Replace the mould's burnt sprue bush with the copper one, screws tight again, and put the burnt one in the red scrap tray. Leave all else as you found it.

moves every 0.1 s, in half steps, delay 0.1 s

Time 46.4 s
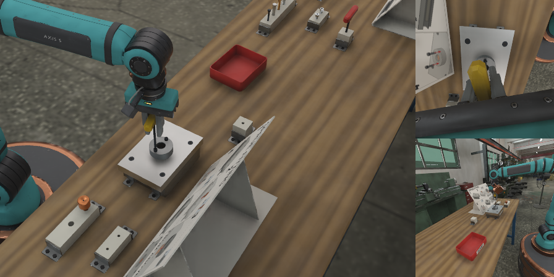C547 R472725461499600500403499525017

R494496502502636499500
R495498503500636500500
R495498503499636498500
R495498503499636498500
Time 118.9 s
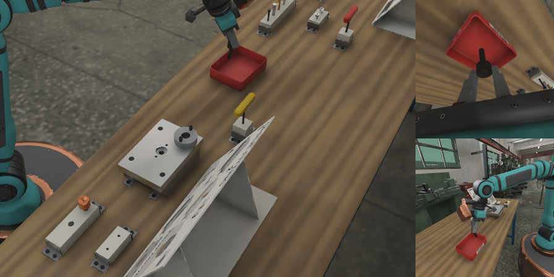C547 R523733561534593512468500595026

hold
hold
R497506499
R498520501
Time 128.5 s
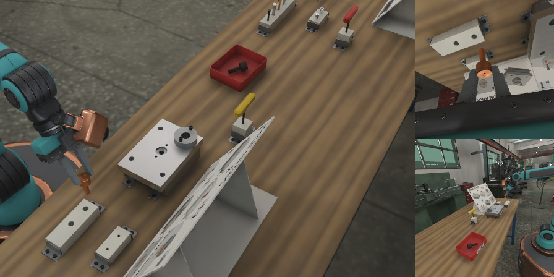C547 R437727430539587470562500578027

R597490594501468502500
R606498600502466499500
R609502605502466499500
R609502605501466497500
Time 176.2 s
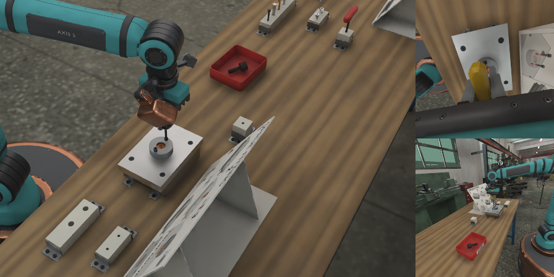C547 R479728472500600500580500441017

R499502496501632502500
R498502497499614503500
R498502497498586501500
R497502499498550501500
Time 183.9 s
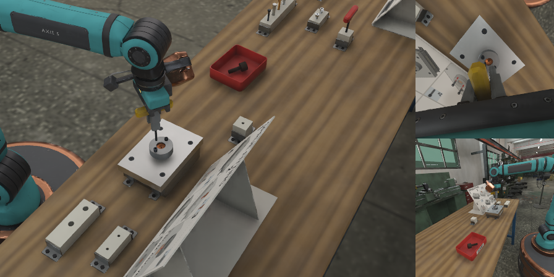C547 R472721463500600500449500586017

R498494494500364500500
R501492497500364500500
R502494499500372500500
R502494499500390500500
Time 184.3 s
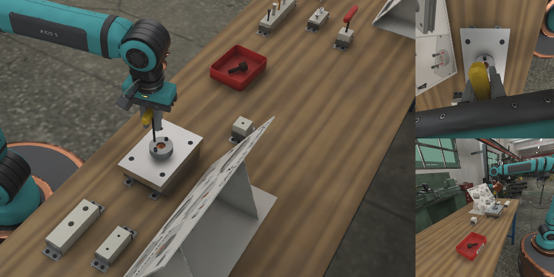C547 R472720461500600500405500531017

R500494500500418500500
R498494501498454501500
hold
hold
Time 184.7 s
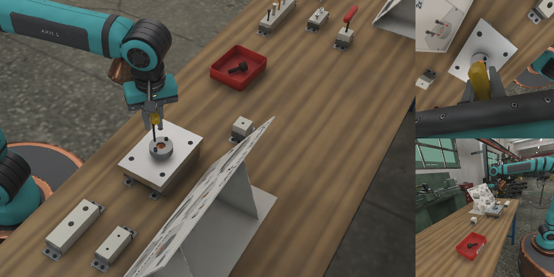C547 R472719461500600500406500467017

R498498501500498500500
hold
hold
hold
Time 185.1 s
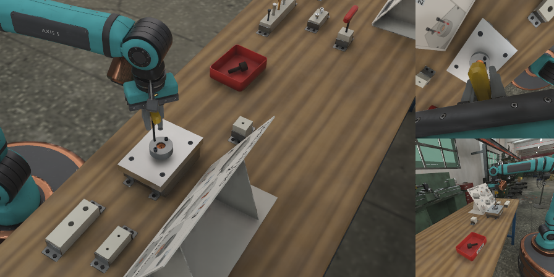C547 R473719461500600500406499465017

R496512501500504500500
R496526501500506500500
R496530501500506500500
R498524501
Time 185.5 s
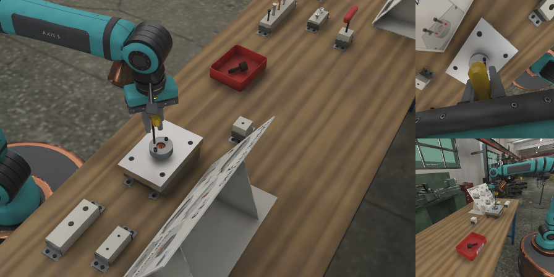C547 R472722461499600500406499467017

R498516501
R498512501
R498510501
R497510499502504499500
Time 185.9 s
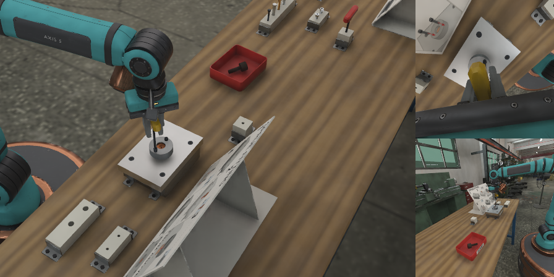C547 R472726461499600500405499468017

R496508501502524499500
R496504501500550500500
R494502502500586500500
R494502502500612500500
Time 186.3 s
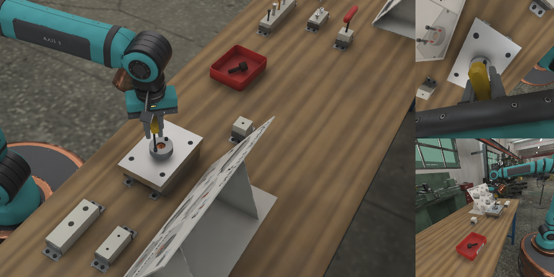C547 R472727461500600500401500485017

R492502503500628500500
R492502503500632500500
R493502504500634500500
R495502503500634500500
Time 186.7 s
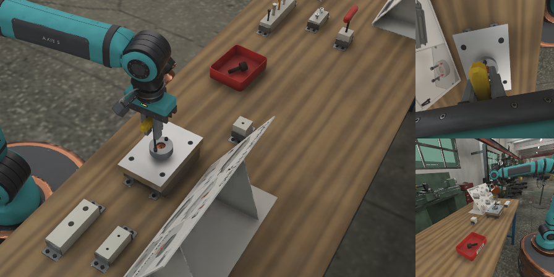C547 R472727461500600500418500557017

R496502505500634500500
R496502505500632500500
R496502505500632500500
R499502506500632500500
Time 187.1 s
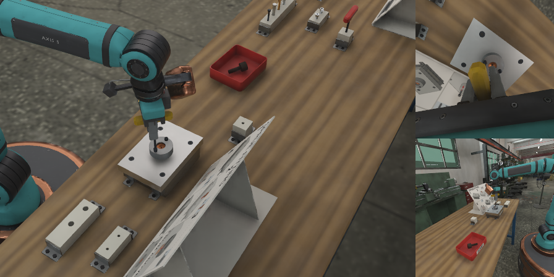C547 R471727462500600500484500599017

R499502506500632500500
R501502504498632501500
R501502504499634498500
R501502504500634500500
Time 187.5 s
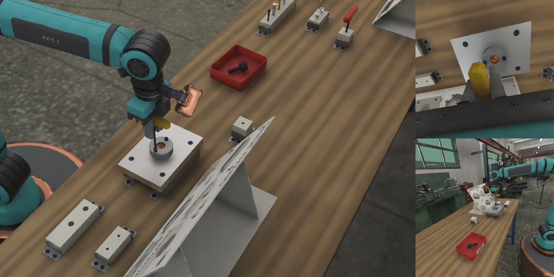C547 R472727462500600500559500581017

R501502502500634500500
R501502502500632500500
R503502501498632501500
R503502501498632501500
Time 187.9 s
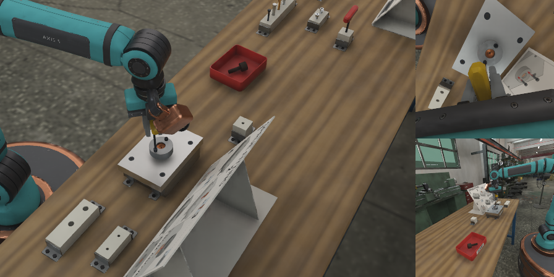C547 R472727463501600500599499513017

R502502499500634500500
R501502497500636500500
R501502497500638500500
R499502496500638500500
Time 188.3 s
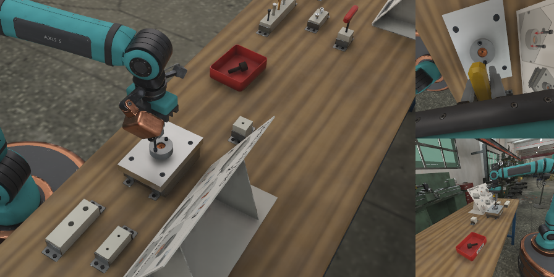C547 R473727462501600500578499437017

R499502496500634500500
R498502497500618500500
R498502497501594502500
R497502499501556502500
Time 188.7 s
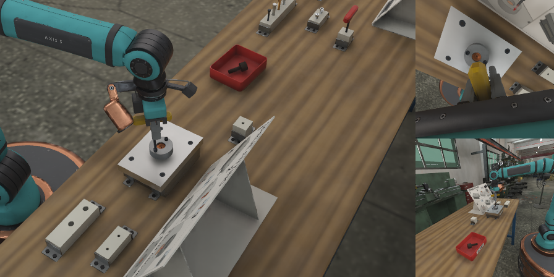C547 R473727462500600500513500401017

R497502499
hold
R497502499500502500500
hold
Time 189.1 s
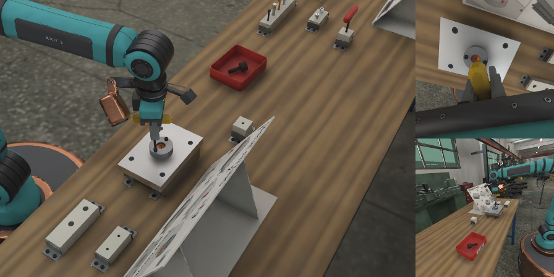C547 R473727462500600500495500400017

hold
R497492502500496500500
R497484502500486500500
R497482502500448500500
R497486502500406500500
R498494504499376498500
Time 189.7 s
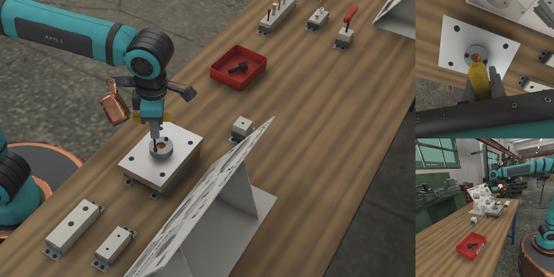C547 R473726462500600500505500400017

R496498505499366498500
R494498506499364498500
R493496504500364500500
R494496502500364500500
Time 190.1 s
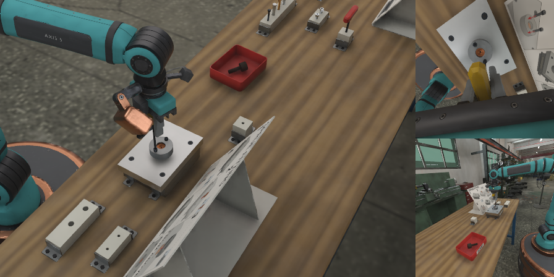C547 R473725462500600500574500433017

R494498502499364498500
R493498500499364498500
R491498501499364498500
R493496500500364500500
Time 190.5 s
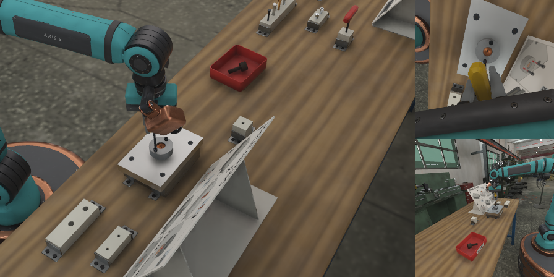C547 R472725463500600500600500509017

R494498499502364499500
R495498496502364499500
R495498496500364500500
R495498496500364500500
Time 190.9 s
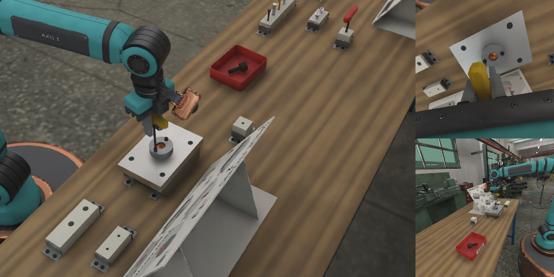C547 R472725462500600500561500579017

R496498498500364500500
R498498497500364500500
R498498497500364500500
R498498497501364502500
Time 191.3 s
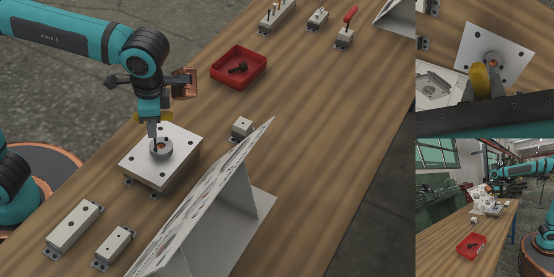C547 R471725462500600500483500598017

R498498497501370502500
R499498498500404500500
R500500500500444500500
R498506501500476500500
